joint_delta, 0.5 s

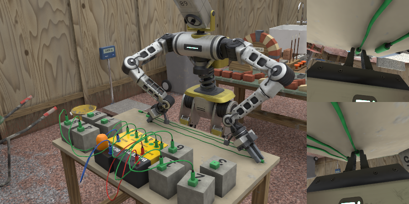R joints 76 10 -135 105 74 -94 17, 266 -200 16, 1 -71 -70, 100 1 0, 13. L joints 65 69 -122 111 32 -87 -19, 262 478 16, -1 71 -70, -100 -1 0, 20. Torso joints 441. Base. Camera 1355 965 724, -65 -67 -35, -70 71 -5

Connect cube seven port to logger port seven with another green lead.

R531512520530517486498488 L527523517532519477479480 B500500500
